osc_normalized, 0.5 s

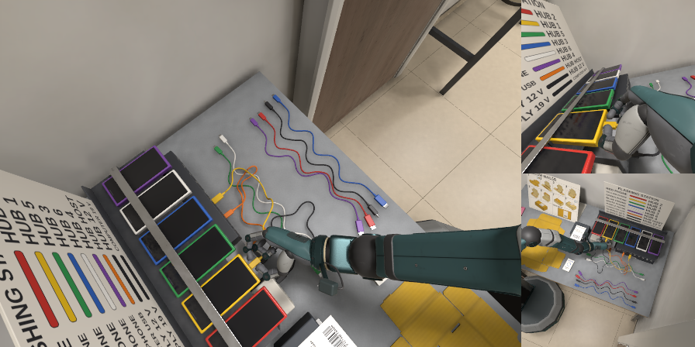R 546 561 123, 3 87 -50, 100 -6 -5, 5, tips 14 34 105, 18 62 109, 7 45 63. Base. Camera 521 519 719, 27 -15 -95, -62 -79 -5

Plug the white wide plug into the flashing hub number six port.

[-0.003, -0.151, 0.242, -0.002, -0.001, -0.037, 0.87, 0.018, -0.010, 0.007, -0.003, 0.007, -0.006, 0.000, -0.014, 0.064, 0.000, 0.000, 0.000]
